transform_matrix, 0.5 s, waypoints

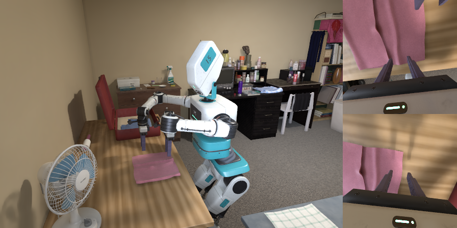R 468 -153 73, 4 0 -100, 2 -100 0, 52. L 312 -55 63, 5 0 -100, 1 -100 0, 52. Base. Camera 546 1185 783, -19 -92 -34, -98 21 -2
right matrix: 0.999 0.019 0.039 0.468 0.019 -1.000 -0.004 -0.153 0.039 0.004 -0.999 0.073; gripper: 0.052
left matrix: 0.999 0.014 0.051 0.312 0.014 -1.000 0.003 -0.055 0.051 -0.003 -0.999 0.063; gripper: 0.052
base: 0.000 0.000 0.000

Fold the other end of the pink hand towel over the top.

right matrix: 0.999 0.019 0.047 0.526 0.020 -1.000 -0.004 -0.127 0.047 0.005 -0.999 0.045
left matrix: 0.998 0.013 0.053 0.307 0.013 -1.000 -0.004 -0.132 0.053 0.005 -0.999 0.043
